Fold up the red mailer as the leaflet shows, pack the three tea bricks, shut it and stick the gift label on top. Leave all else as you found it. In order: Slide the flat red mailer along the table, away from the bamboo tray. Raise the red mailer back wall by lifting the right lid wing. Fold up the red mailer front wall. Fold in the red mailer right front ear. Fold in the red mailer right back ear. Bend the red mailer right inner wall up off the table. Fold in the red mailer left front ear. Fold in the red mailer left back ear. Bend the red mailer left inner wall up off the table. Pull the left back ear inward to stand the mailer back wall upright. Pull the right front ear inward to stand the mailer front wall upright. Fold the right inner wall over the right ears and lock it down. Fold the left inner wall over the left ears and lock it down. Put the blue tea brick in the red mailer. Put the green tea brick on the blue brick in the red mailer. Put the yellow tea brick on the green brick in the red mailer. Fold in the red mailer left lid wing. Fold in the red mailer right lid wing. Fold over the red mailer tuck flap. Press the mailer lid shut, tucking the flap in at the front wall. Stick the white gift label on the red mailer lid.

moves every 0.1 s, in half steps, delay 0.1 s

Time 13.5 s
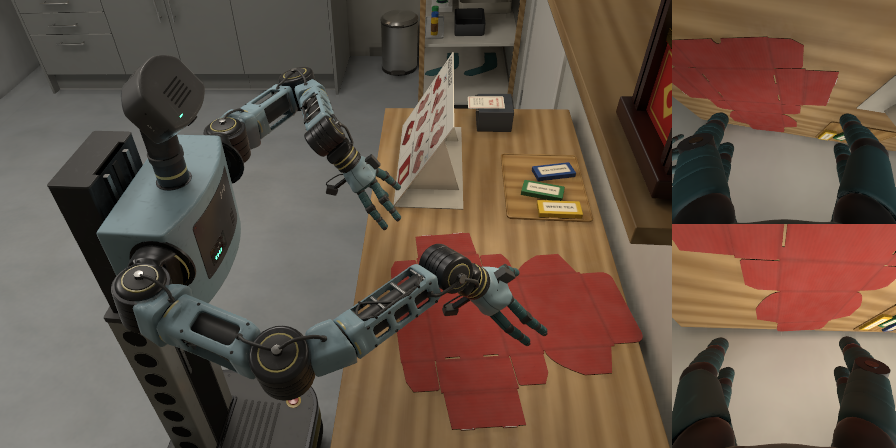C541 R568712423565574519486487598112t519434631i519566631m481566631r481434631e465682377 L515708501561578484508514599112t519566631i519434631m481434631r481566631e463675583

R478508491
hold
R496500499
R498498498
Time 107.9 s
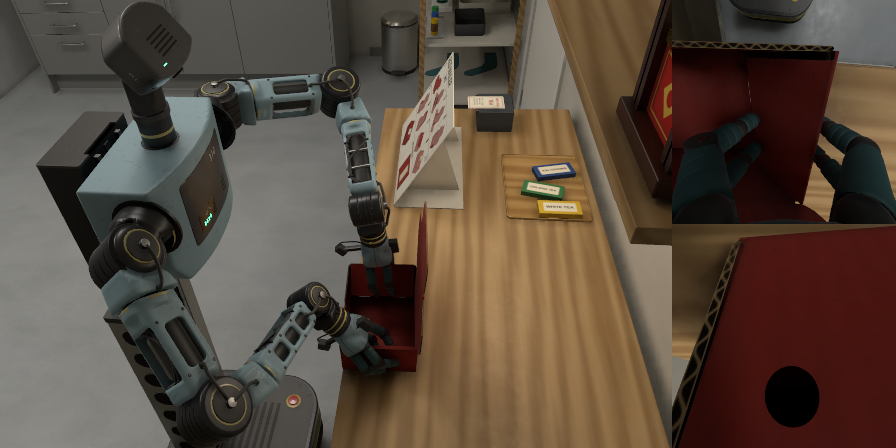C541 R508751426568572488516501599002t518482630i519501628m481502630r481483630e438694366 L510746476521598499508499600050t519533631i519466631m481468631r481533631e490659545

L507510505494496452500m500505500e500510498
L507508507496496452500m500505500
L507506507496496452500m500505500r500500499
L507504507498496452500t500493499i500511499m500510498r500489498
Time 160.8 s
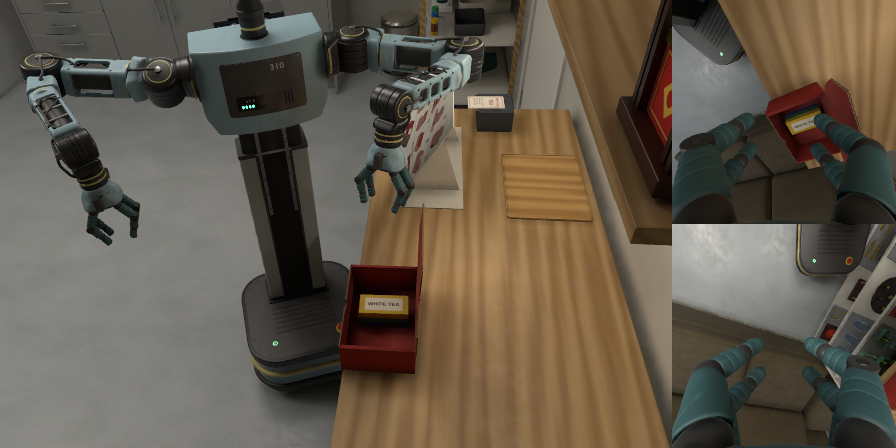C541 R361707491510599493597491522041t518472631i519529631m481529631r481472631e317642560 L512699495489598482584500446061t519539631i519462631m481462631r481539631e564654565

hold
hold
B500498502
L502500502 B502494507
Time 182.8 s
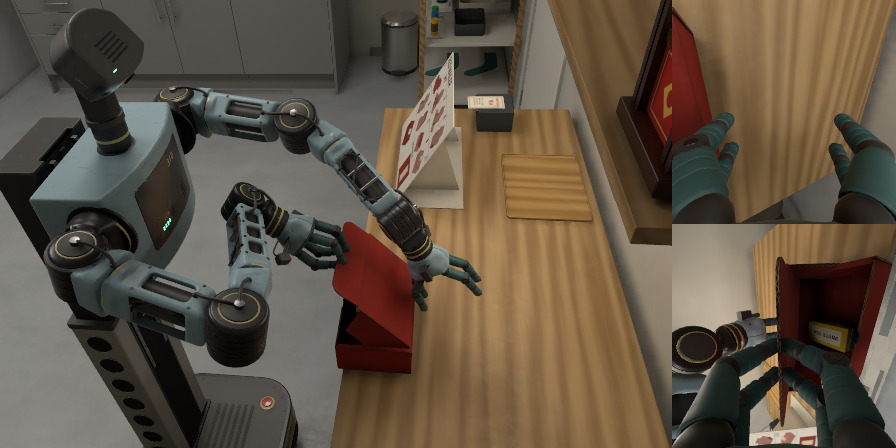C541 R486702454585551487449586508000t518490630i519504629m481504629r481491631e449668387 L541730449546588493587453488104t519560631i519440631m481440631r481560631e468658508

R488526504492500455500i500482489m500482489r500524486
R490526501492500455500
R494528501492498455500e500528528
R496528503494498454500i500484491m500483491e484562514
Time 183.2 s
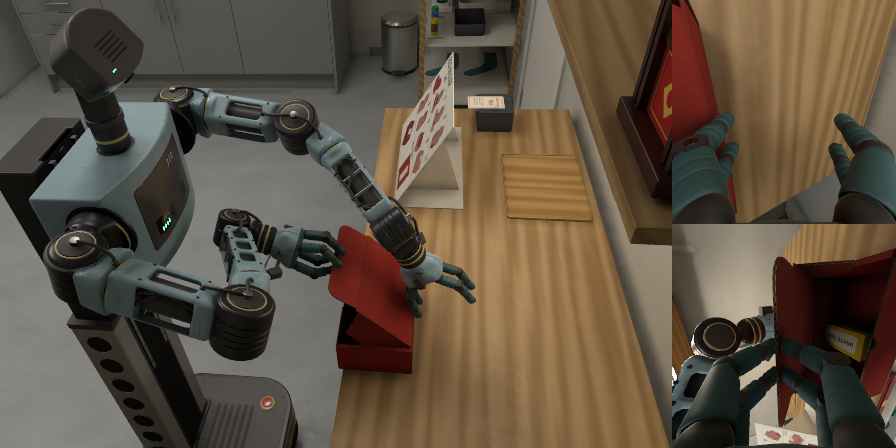C541 R484705455595527485474596504000t518489630i519503628m481503629r481490631e450672392 L539732448547588493587452487104t519560631i519440631m481440631r481560631e468658509

R498530502494500454500e470586504
R498530500492500455500e464588503 Lm500497499
R500530498492500455500t500514494i500485492m500485492r500526485e464574505 Li500496499
R504532497492500455500e469560508 L498502502500500502500m500495498
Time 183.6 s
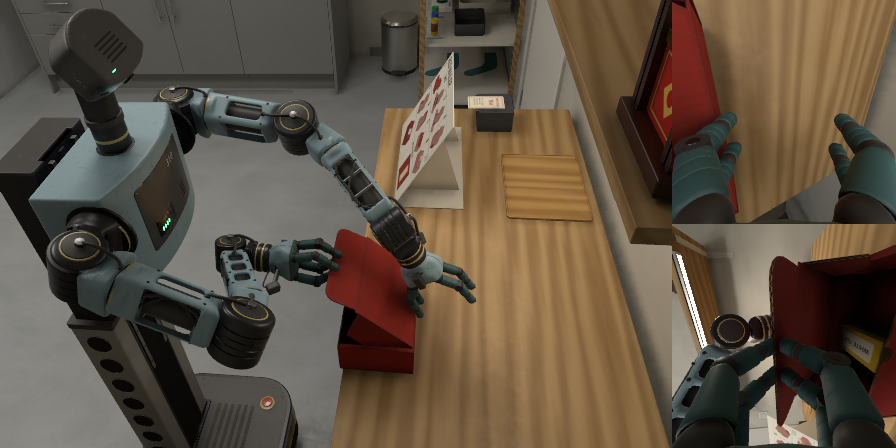C541 R483709455599500485500600500000t518489630i519502628m481502628r481489631e445685394 L540732448547588493587452487101t519560631i519443632m481443632r481560631e468658509

R508532497492500455500e472552514 Li500494499
R510532499492500455500e474548518 L496502501m500493498
R510530499492500455500e474544520 Li500492498m500492498
R510528499492500455500e473542522 Lm500491498
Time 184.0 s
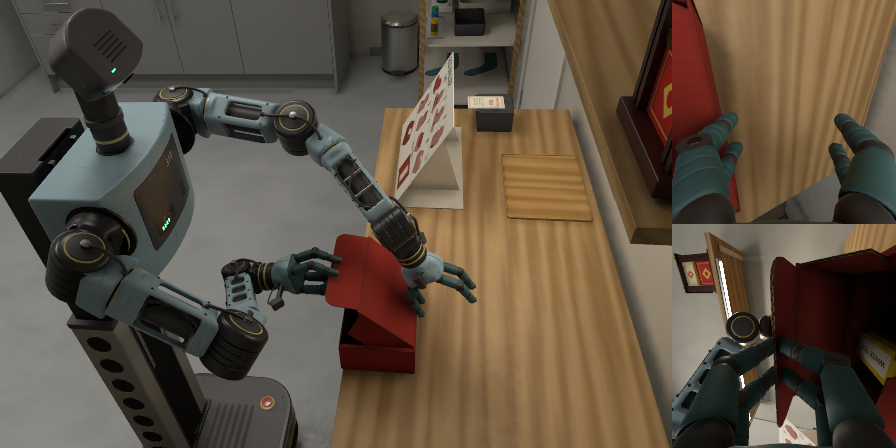C541 R484713455595474485526596496000t518489630i519502628m481503628r481490631e441694396 L540732449547588493587453487101t519560631i519443632m481444632r481560631e468658508

R510526499492500455500e471540526 Li500492497m500491497
R512526498492500457500e470540530 Li500491497m500491497
R512526498492500457500e469540536 Lm500490497
R514524498492500457500t500513493i500485492r500527484e467540543 Li500491497m500490497
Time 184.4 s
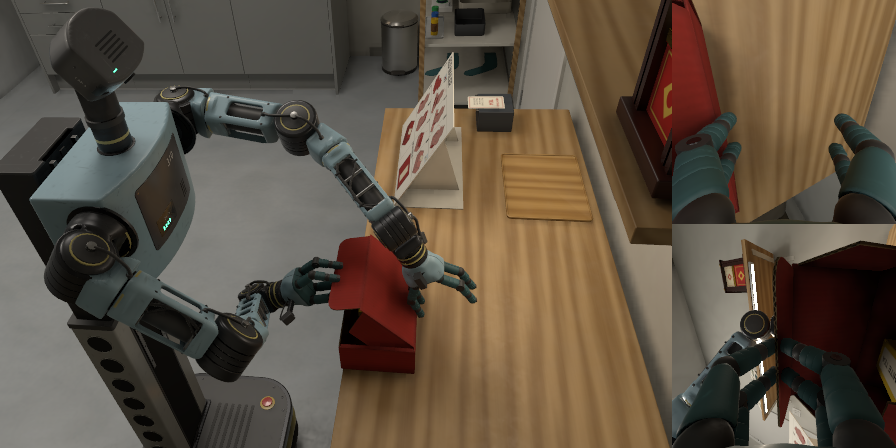C541 R486717454585449487551586493000t518489630i519503629m481503629r481490631e436700402 L540732448547588493587453487102t519560631i519442632m481442632r481560631e468658508

R510520499493500465500e471532538 Lm500490497
R506512499495500478500 Li500491497m500490497
hold
Li500491497m500490497
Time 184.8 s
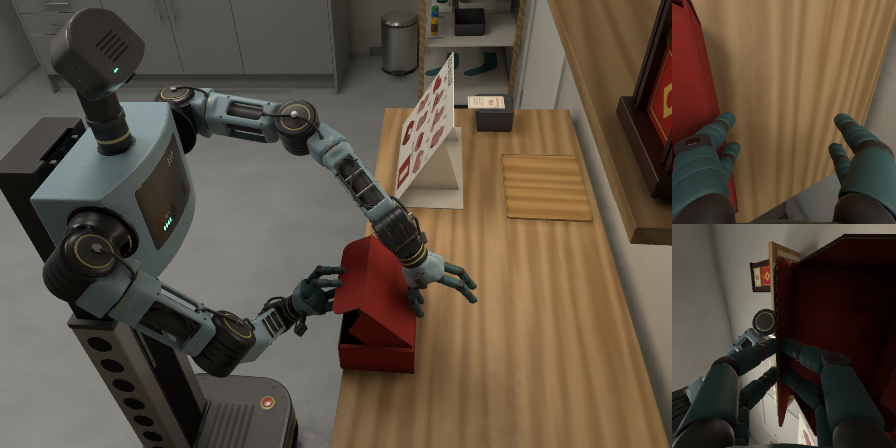C541 R487720454573433489566574490000t518490630i519503629m481503629r481490631e432705407 L540732448547588493587453487103t519560631i519441632m481441632r481560631e468658508

R498500498500500500500 Lm500490496
hold
Rt500512494i500485492m500486493r500525485 Li500492497
R498500498501500506500t500506498i500493497m500493497r500513494 L494502501
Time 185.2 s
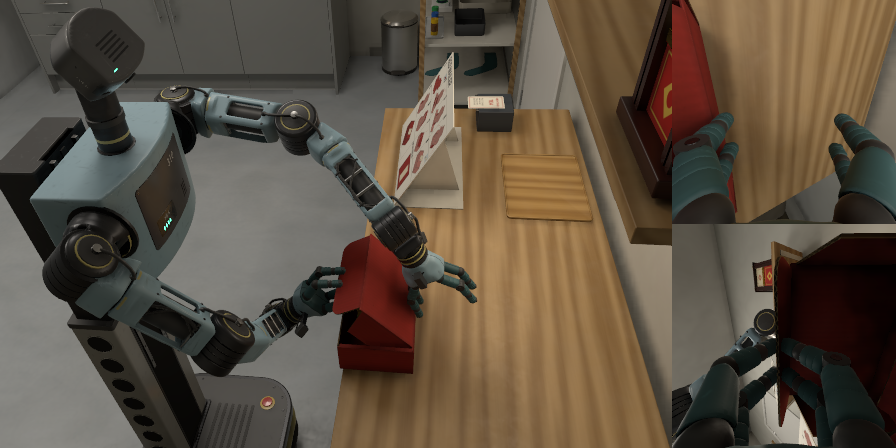C541 R487720454573433489567574490000t518490630i519503629m481503629r481490631e432705407 L540732449547588493587453487105t519560631i519439631m481439631r481560631e468658508

R496498497502500516500t500499500i500501500m500501500r500499500e494504469 L496502497
R495502495504500530500t500498500i500502500m500502500r500497500e483510452 L497502496i500494497
R497506494505500540500t500496500i500504500m500504500r500496500e472516443 Li500495498m500494498
R505510495506500546500t500489500i500516501m500516501r500489499e467516446 Li500497498
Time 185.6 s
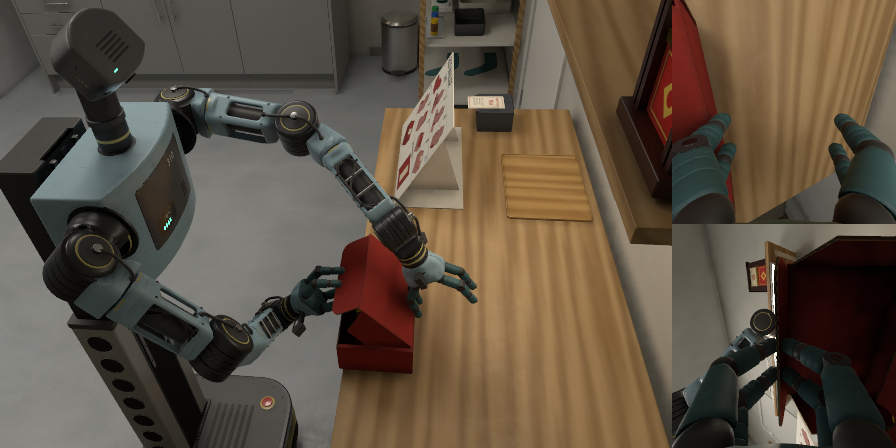C541 R487720454580441488558581491002t518487630i519505629m481505629r481486632e430706400 L540732448546588493587453487108t519560631i519436630m481437630r481560631e468658508

R513512494506500548500t500487500i500516501m500516501r500489499e472512453 Li500498499m500496499
R514514496507500550500t500488500i500514501m500514501r500491498e483504460
R510514497507500550500t501492500i500508501r500495499 Li500499500m500497499
R502514500507500550500m500504501r500500499
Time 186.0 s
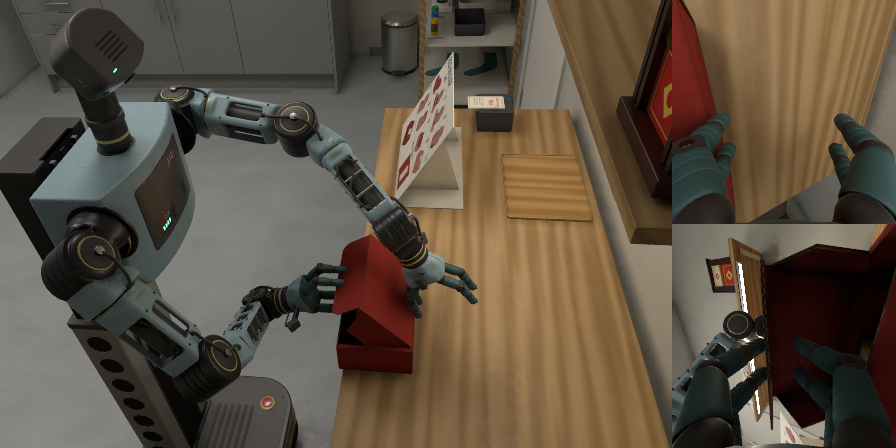C541 R489723453593466486533594495032t518471631i519520630m481520630r481471631e426707393 L540732448547588493587453486107t519560631i519437630m481437630r481560631e468659507

R500510500509500549500t500507499i500490498m500490498r500512498 Li500500501m500498499
R498508498509500549500t500520495i500474490m500474490r500529491 Lm500498499
R496506501509500551500t500523493i500471486m500470486r500534488 Li500501500m500498499
R496504501507500552500t500512497i500485493m500484493r500521494 Li500501500m500499499
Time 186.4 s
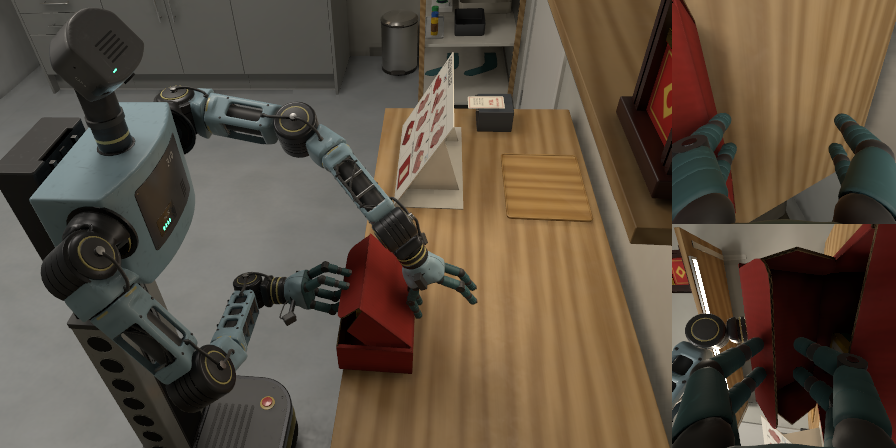C541 R489725453599495485505600499012t519480628i519508627m481508627r481480629e425707388 L540732448546588493587453487107t519560631i519437631m481438630r481560631e468659507

R496508499507500552500t500509499i500489496m500489496r500518495 Lm500498499
R500510498507500552500t500510498i500488495m500488495r500520494 L496496501m500496499
R502512498507500554500t500507499i500491496m500491496r500515496 L496486501501500504500
R502512500507500554500t500503500i500494497m500494497r500510498e509490493 L486476502501500508500m500491498
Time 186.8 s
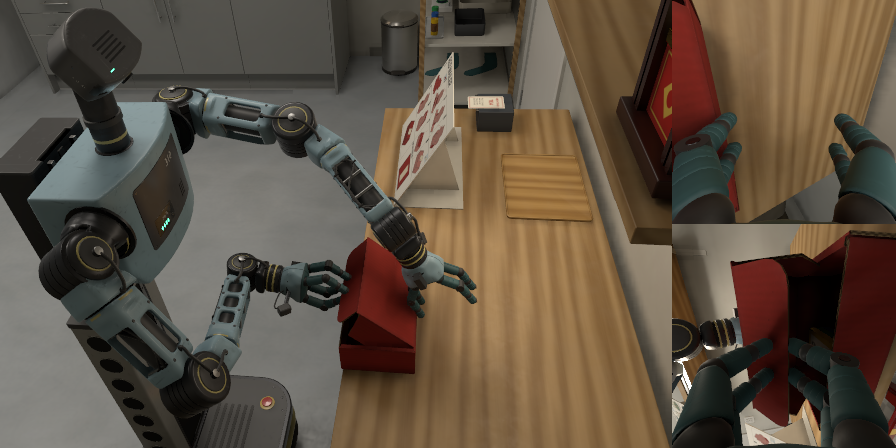C541 R487726454597522486479598504012t519482628i519510629m481510630r481481629e424706386 L540731448547588493587452487099t519560631i519445632m481445632r481560631e468658507

R502512498505500554500t500500501i500496498m500496498r500506500 L472470504502500512500i500491498m500489497
R502510500505500552500t500498502i500497498m500497498r500503501 L462472505502500512500i500489497m500487496
R498504500506500546500t500497502i500500499m500499499r500501501 L461476507502500514500i500489497m500486496
R492504501505500540500t500495502i500514503m500515502r500492503 L459478508502500512500i500489497m500486496
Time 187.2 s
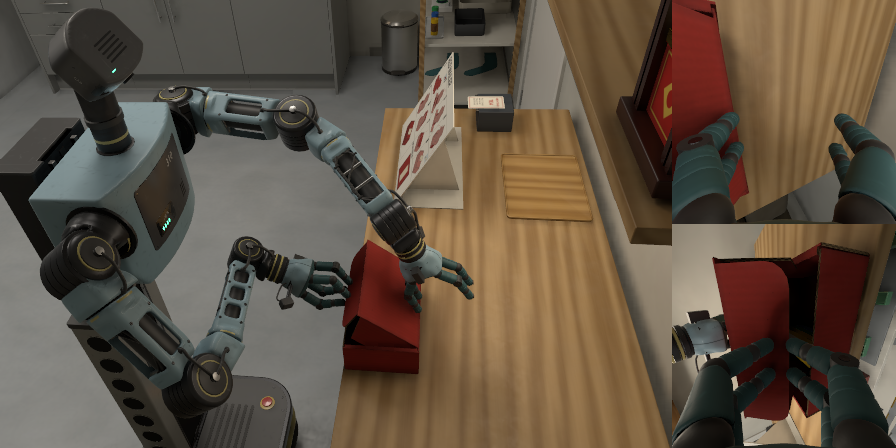C541 R487728453586549487452587507011t519482629i519509628m481509629r481484629e426705386 L537727448543590494589457487100t519560631i519444632m481445632r481560631e469654511

R490506501504500532500t500495502m500514502r500491503 L454480506501500510500i500488497m500486496
R490512501503500526500t500495502i500511502r500493502 L460488505501500508500i500488496m500485495
R492516501503500522500t500496501r500494501 L468500504i500488496m500485495e501488508
R492522501502500518500t500496501 L478512505i500488496m500486495
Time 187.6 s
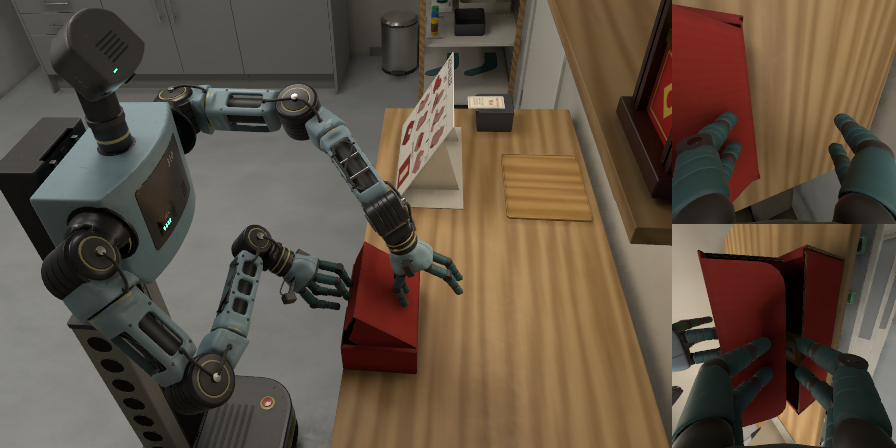C541 R485730454576564489437577509027t519478631i519522631m481522631r481479631e426705386 L531723449538592494591461487103t519560631i519441632m481441632r481560631e469651514

R490524501502500514500r500495501 L482518504i500490496
R486526502 L484520502i500490496
R484520504501500506500 L484522502m500487495
R488514504501500504500t500496501 L486518502
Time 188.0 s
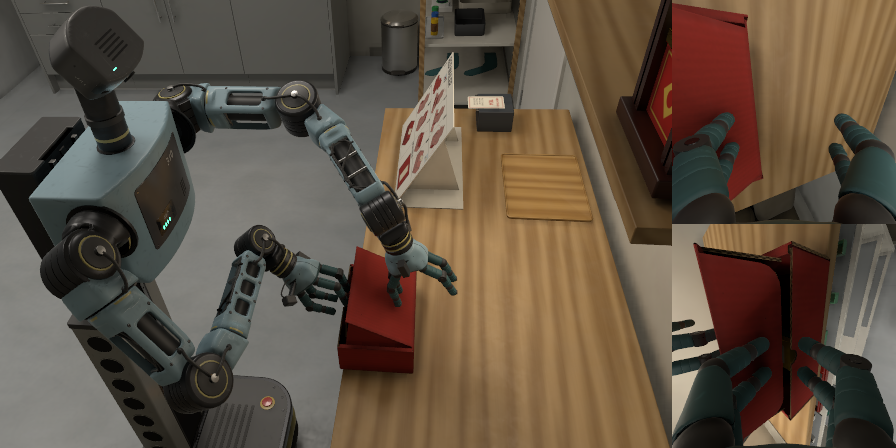C541 R483734454571569489431572510029t519477631i519523631m481523631r481478631e424706387 L529725450537593494592462487104t519560631i519440631m481440631r481560631e469651515

hold
hold
R500498500
Rr500495500 Li500489496m500486495
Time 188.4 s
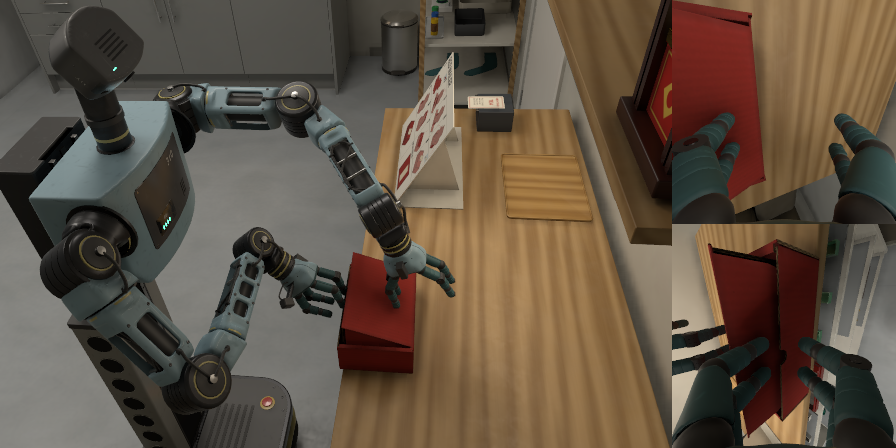C541 R482736454570571490430571510030t519477631i519523631m481523631r481477631e424706387 L528726450537593494592463487104t519560631i519441631m481441631r481560631e470651515

hold
R496494501500500500500t500492500i500504500m500504500r500491500 Lt500492500i500502499m500500498r500493500
R478478503500500502500t500491500r500490500 L490510501t500487500i500511500m500510499r500488500
R464462505501500506500t500491500 Lt500488500i500512500m500511500
R470446502502500516500i500502500 L494508503t500488500i500513500m500513500r500489499
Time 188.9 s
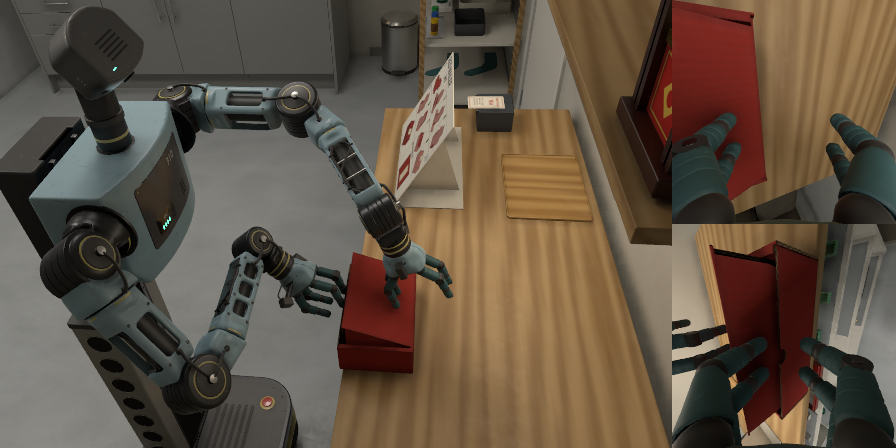C541 R480734455570571490430570510039t519471631i519526631m481526631r481471631e424706387 L527727450536593494592463486089t519551631i519446631m481446631r481553631e469651515

R486444500504500528500t500502500r500502500 L496504503500498498500t500487500i500513500m500513500r500489499
R512454496504498532500t500504500r500504500 Lt500488500i500513500m500512500r500488500
R534470495504498532500r500505500 L494500503t500488500i500513500m500512500r500487500
R557492492504498528500t500503500 Lt500488500i500512500m500512500r500487500
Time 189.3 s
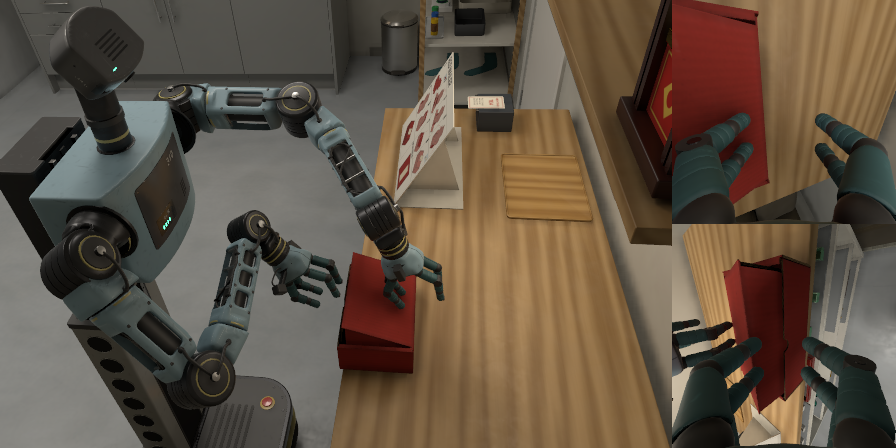C541 R478726454558581492420559511040t519471631i519527631m481527631r481470631e428704389 L527728450537593494592463487060t519537631i519461631m481460631r481540631e470651515

R565508491503500526500e525490519 L497492504t500488500i500512500m500512500r500488500
R544526494 L498456518499500496500t500495500i500512500m500512500r500488500
R514540498501500508500 L495426539496504488500t500495500i500505500m500506500r500495500
R492546501 L486426562492510471500t500497500i500505500m500505500r500495500e497430595
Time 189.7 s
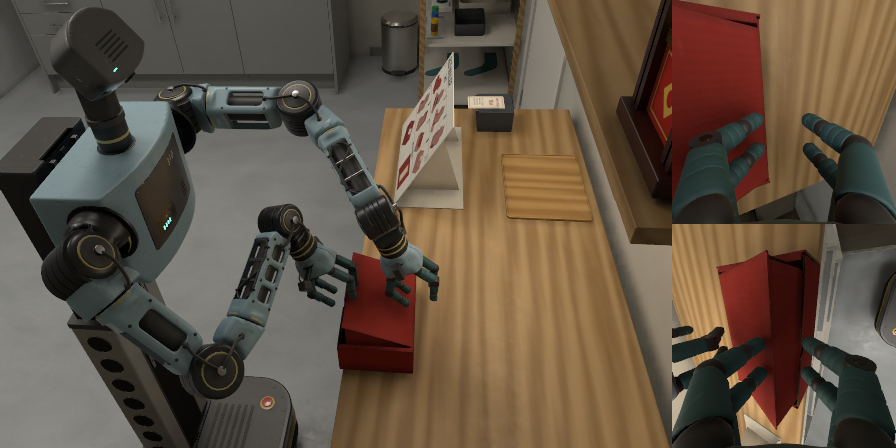C541 R487728453547588494413547512038t519473631i519527631m481527631r481473631e430703391 L527724451538592494591461487035t519525631i519474631m481473631r481527631e470647520

R484548502 L474452580486516453500t500497499i500504499m500504499r500496499
R488544502 L466482589482520444500t500490497i500516496m500515496r500484496
R492538501 L459502588480522440500t500496499i500506499m500506499r500494499
R494532501t500501499 L459510584480524440500t500491498i500513496m500513496r500487496
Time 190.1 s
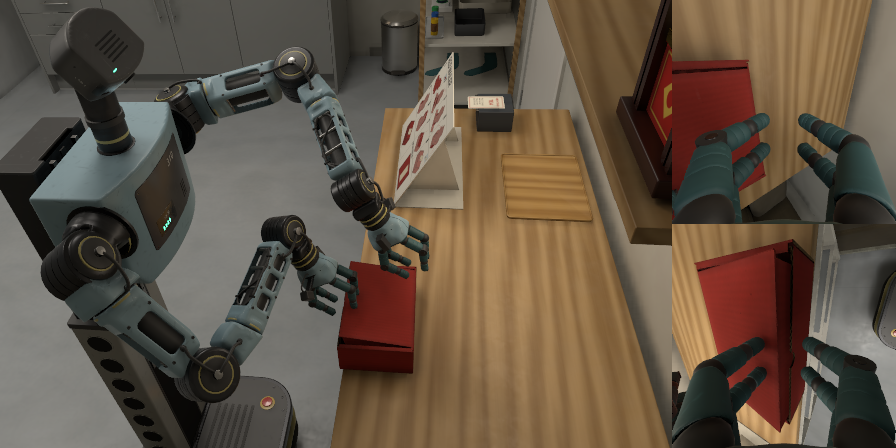C541 R486736453547588493413547512039t519472631i519527631m481527631r481472631e427705390 L524716465560578483576437484020t519519629i519483629m481482629r481518629e467639541

R496518501 L458512580480524440500t500505502i500494502m500494502r500506502e460572639
R497472496 L459510586480524438500i500493502e441604647
R502430488500500502500 L460510596480522440500m500492503e416616642
R511414458501500506500 L464512608483518446500e399594633
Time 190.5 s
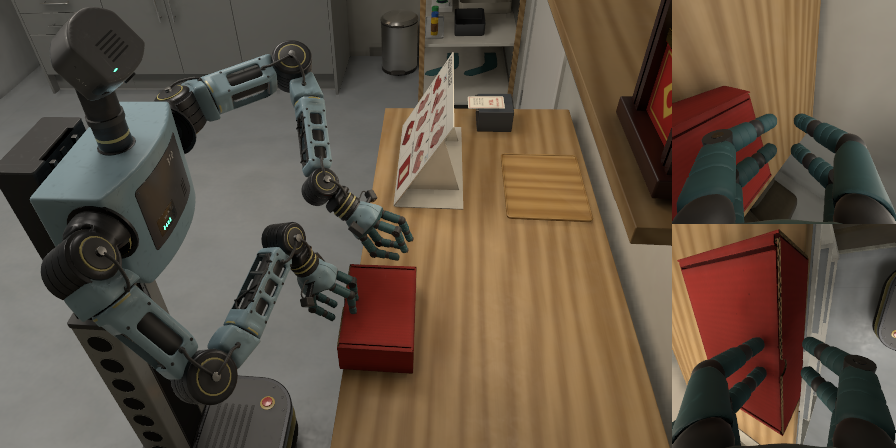C541 R485736453546588494412547512038t519473631i519527631m481527631r481472631e428705390 L518717479580550466547413484023t519521631i519481630m481481630r481519630e458653565

R520428427502500512500 L467514613486514457500e388572614
R529450397502500516500 L471514615492510471500
R533464385503498520500 L475516614
R534470380503498520500 L479516614501502492500
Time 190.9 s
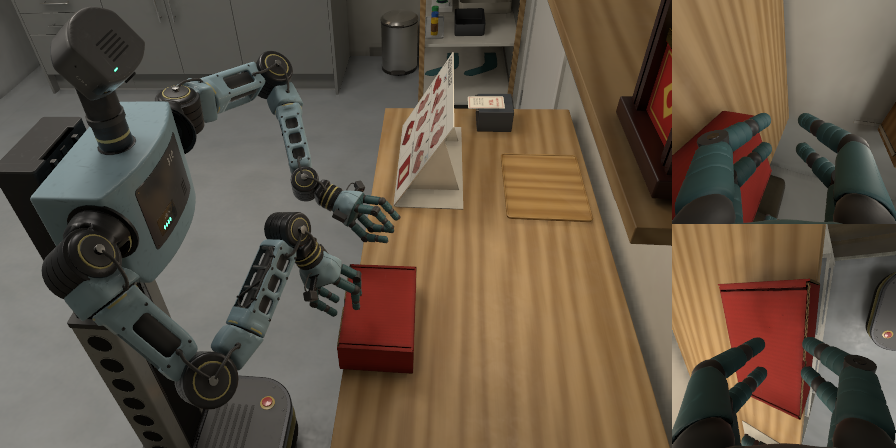C541 R489725441540591495409541512038t519473631i519527631m481527631r481473631e429700381 L513719497585527456525404489027t519522631i519479631m481478631r481522631e440662583

R532474381503498520500 L479514614
R532476381500500518500 L479514614
R532474381500500518500 L479512616
R534474378500500518500 L479514614
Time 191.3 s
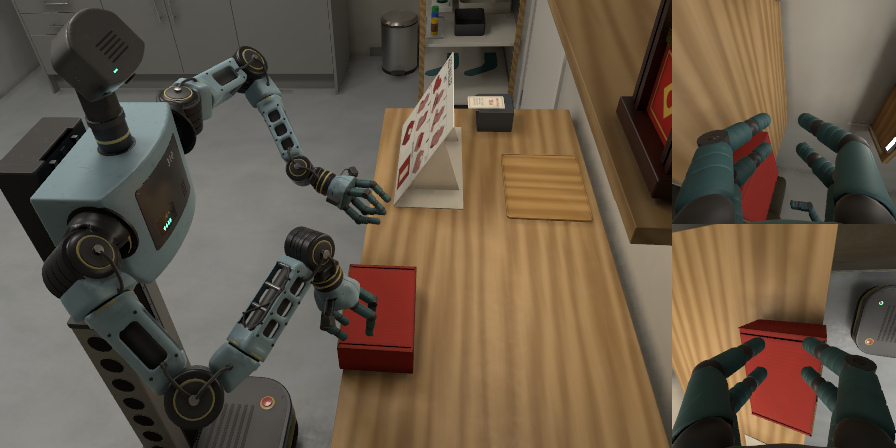C541 R495721421529596496405529511038t519473631i519527631m481527631r481473631e427694372 L509721517586526455523403488027t519522631i519478631m481478631r481522631e423661591

R534474378503500520500e502450457 L479514614
R534476380503500520500e506436455 L479514612
R530476389502500518500e509436460 L479512612
R520482423 L479512612
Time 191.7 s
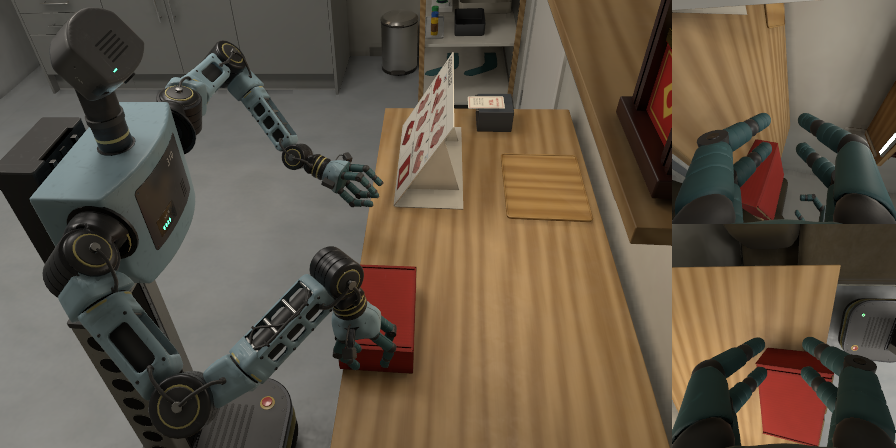C541 R501717401517598498402517512038t519473631i519527631m481527631r481473631e428685364 L506724536586526455523403488027t519522631i519478631m481478631r481522631e411658594

L479512612
L479512612
L479512614
L479512614
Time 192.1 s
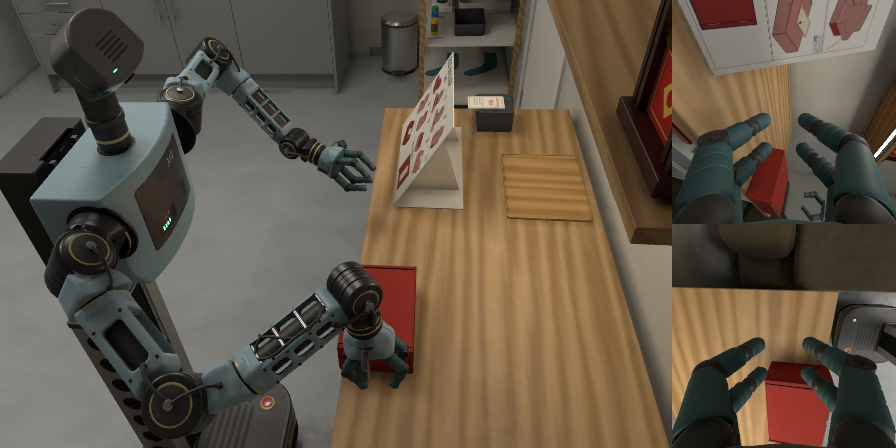C541 R503715393514599498402514512038t519473631i519527631m481527631r481473631e428682363 L503726556586526455523403488027t519522631i519478631m481478631r481522631e405655595

L480510604
L485506569
L492502533
hold
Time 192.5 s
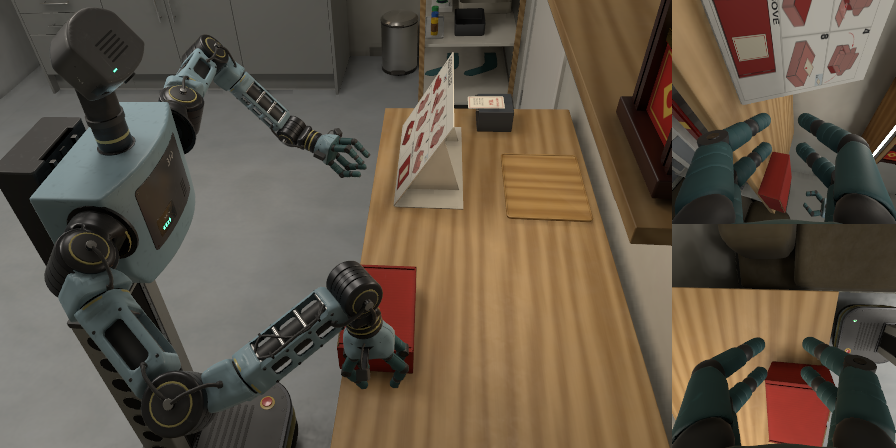C541 R503715394514599498402514512038t519473631i519527631m481527631r481473631e428682363 L500728572586526455523403488027t519522631i519478631m481478631r481522631e404654595

hold
hold
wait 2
L497498496
hold
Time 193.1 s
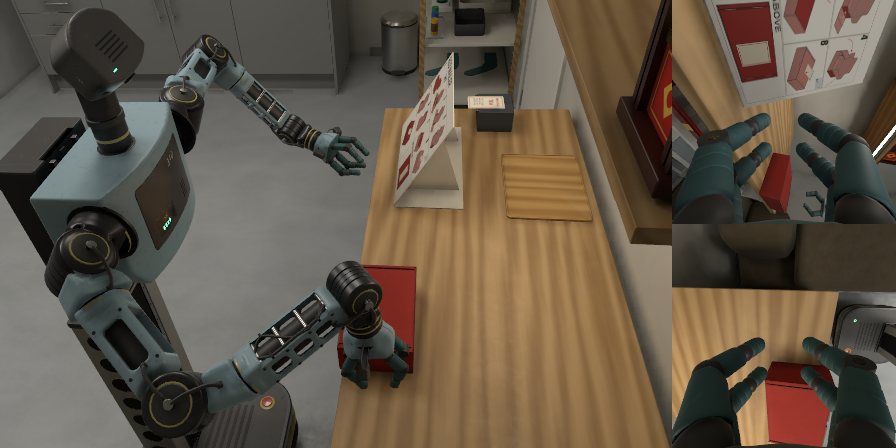C541 R503715394514599498402514512038t519473631i519527631m481527631r481473631e428682363 L500728572586526455523403488027t519522631i519478631m481478631r481522631e404654595

hold
hold
hold
B501503501
B502510501
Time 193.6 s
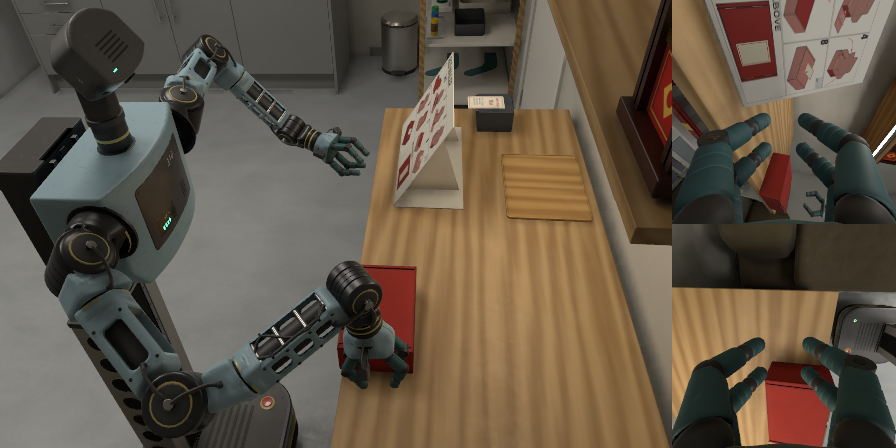C541 R503715394514599498402514512038t519473631i519527631m481527631r481473631e429682363 L500728572586526455523403488027t519522631i519478631m481478631r481522631e404654595

B503518500
L501502504 B504526499
B505532499
B507539500
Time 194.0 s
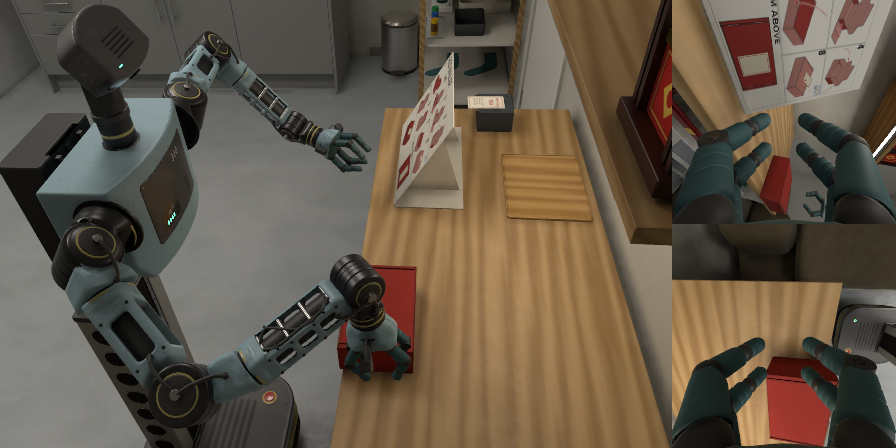C541 R505715401514599498402514512038t519473631i519527631m481527631r481473631e431682373 L502728579586526456523403488027t519522631i519478631m481478631r481522631e407654604

B508545500
B508550500
B509554499
B510558499
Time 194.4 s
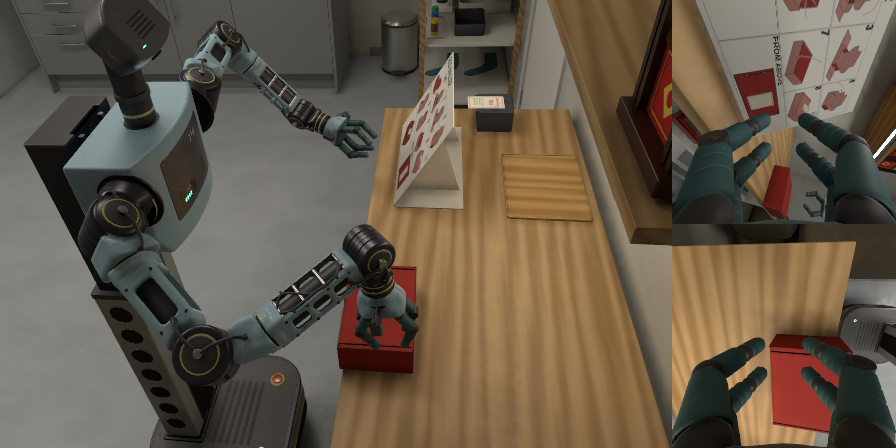C541 R511715420514599498402514512038t519473631i519527631m481527631r481473631e437682392 L508728598586526455523403488027t519522631i519478631m481478631r481522631e413654624

B510562499
B510565500
B511567499
B512568499
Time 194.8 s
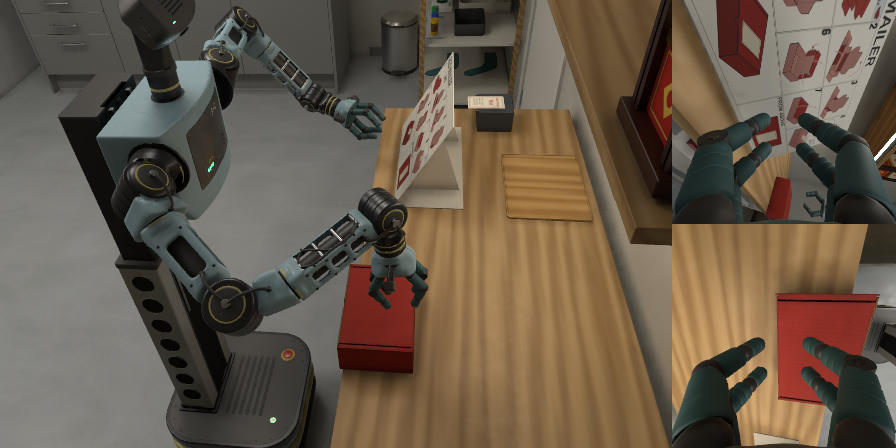C541 R518715445514599498402514512038t519473631i519527631m481527631r481473631e445682418 L516728623586526455523403488027t519522631i519478631m481478631r481522631e421654650

B511569499
B511568500
B511567500
B511564499
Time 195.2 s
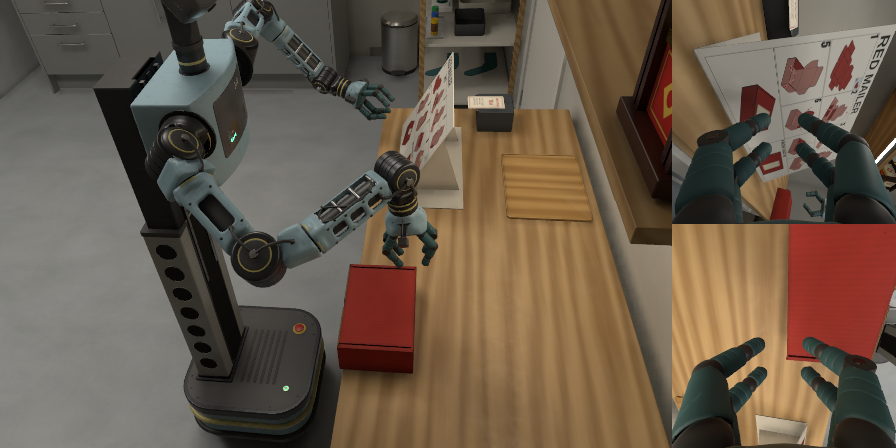C541 R527715473514599498402514512038t519473631i519527631m481527631r481473631e453682446 L525728651586526455523403488027t519522631i519478631m481478631r481522631e430654677

B510562499
B510558499
B509554500
B508548500
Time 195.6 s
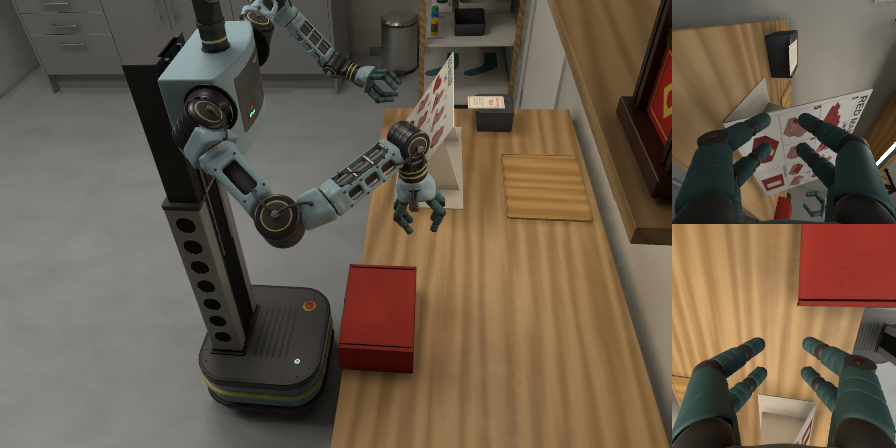C541 R534715497514599498402514512038t519473631i519527631m481527631r481473631e461682469 L533728675585526455523403488027t519522631i519478631m481478631r481522631e438654701

B507543500
B506537499
B505531499
B504524500
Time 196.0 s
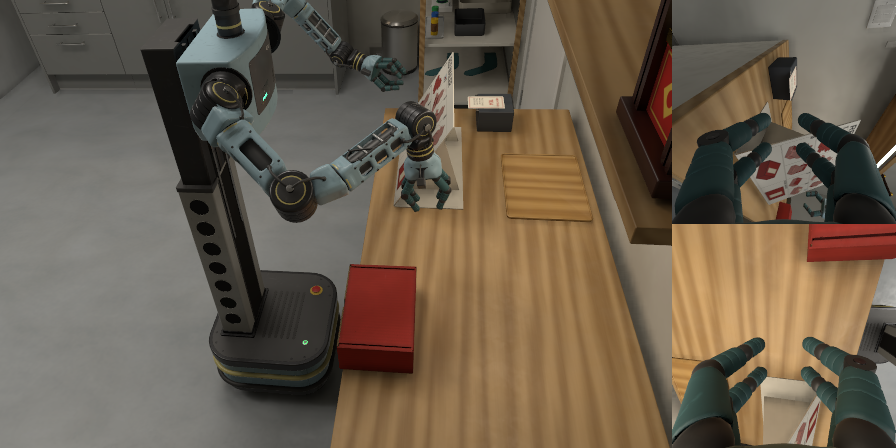C541 R539715514514599498402514512038t519473631i519527631m481527631r481473631e465682485 L538728692585526455523403488027t519522631i519478631m481478631r481522631e443654717

B503517500
B501509500
hold
hold
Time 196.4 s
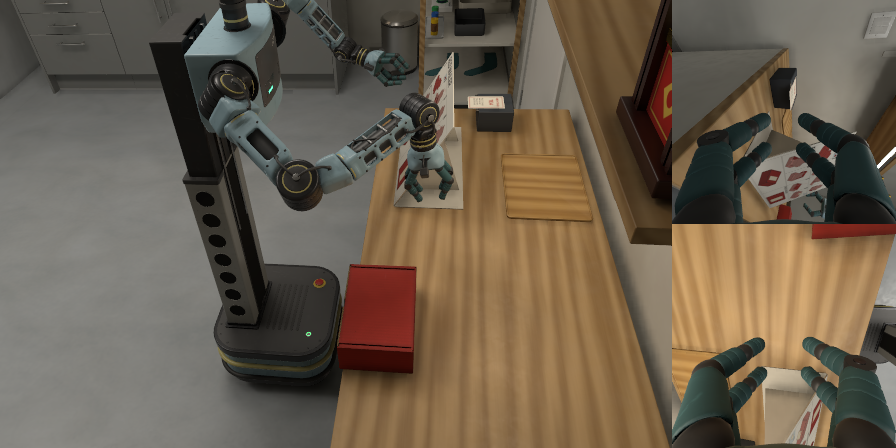C541 R541715520514599498402514512038t519473631i519527631m481527631r481473631e466682489 L540728698585526455523403488027t519522631i519478631m481478631r481522631e444654721

hold
hold
hold
hold
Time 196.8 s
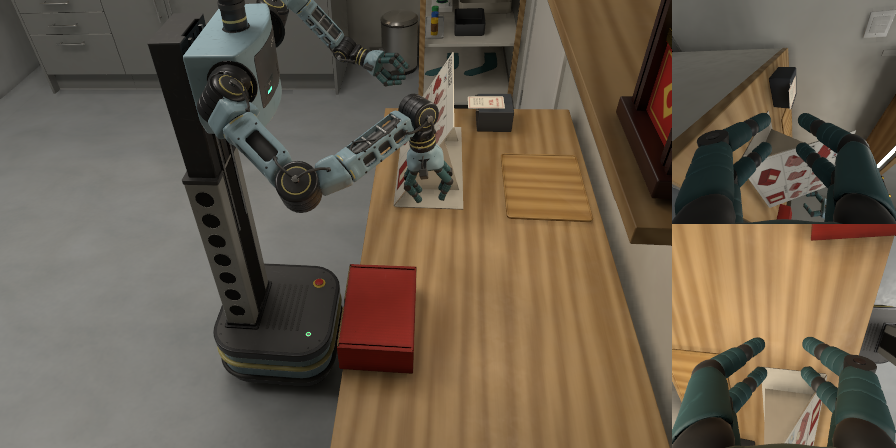C541 R541715519514599498402514512038t519473631i519527631m481527631r481473631e467682489 L540728697585526455523403488027t519522631i519478631m481478631r481522631e444654721

hold
hold
L533498475
L570498454
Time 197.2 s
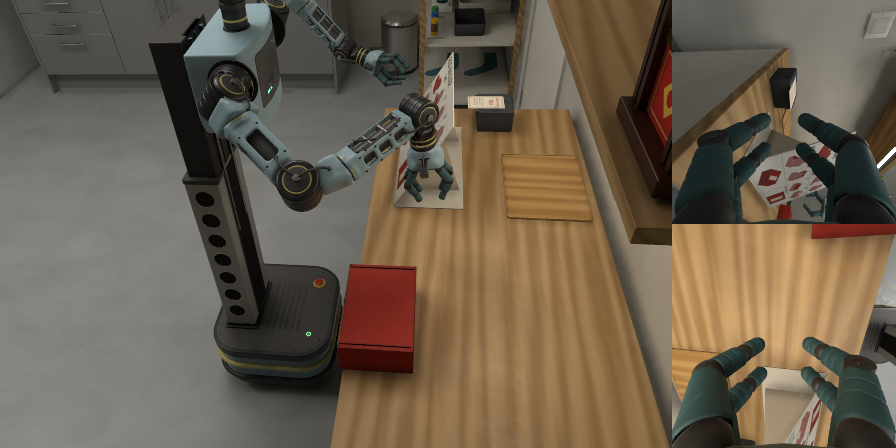C541 R541715519514599498402514512038t519473631i519527631m481527631r481473631e467682489 L540728698585526455523403488027t519522631i519478631m481478631r481522631e445655721

L598498436500502500500
L605498430
L605496429
L605494429
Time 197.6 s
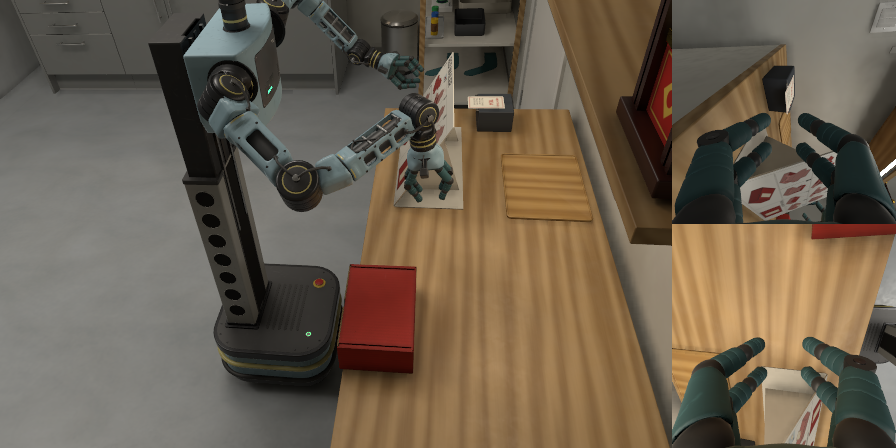C541 R541715519514599498402514512038t519473631i519527631m481527631r481473631e467682489 L556728688585526454523403488028t519522631i519478631m481478631r481522631e458660719

L605494429500500500500
L599494431
L570496452
L537496473
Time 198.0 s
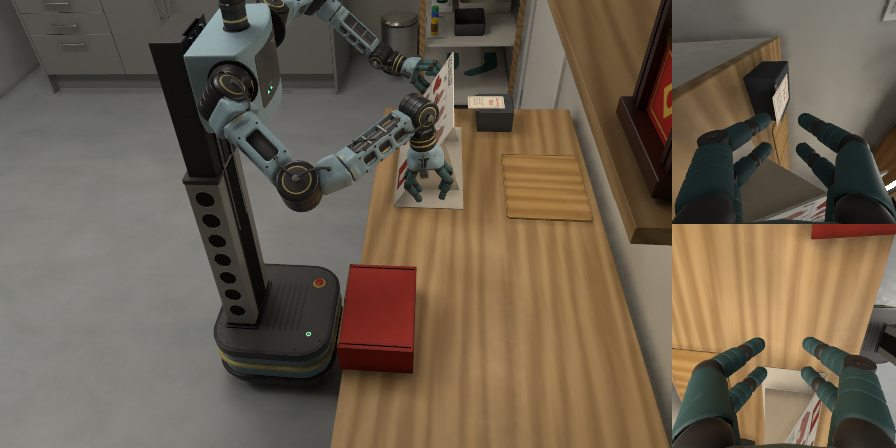C541 R541715519514599498402514512038t519473631i519527631m481527631r481473631e467682489 L574728676585526453523403488028t519522631i519478631m481478631r481522631e471664713

hold
hold
hold
hold
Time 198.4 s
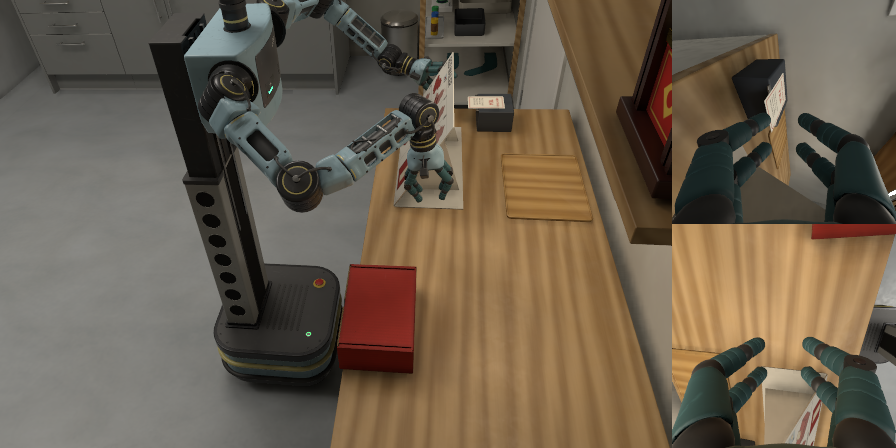C541 R541715519514599498402514512038t519473631i519527631m481527631r481473631e467682489 L577727674585526454523403488028t519522631i519478631m481478631r481522631e472665713

L520536485
L540566470e568540450
L559570459
L565546458
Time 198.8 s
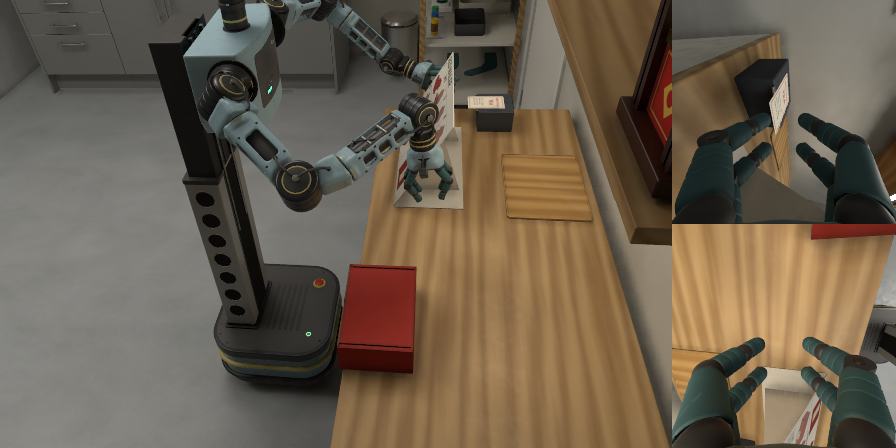C541 R541715519514599498402514512038t519473631i519527631m481527631r481473631e467682489 L581734671585526453523403488028t519522631i519478631m481478631r481522631e480669707

L561520463
L550504469
L531498479
L514496488
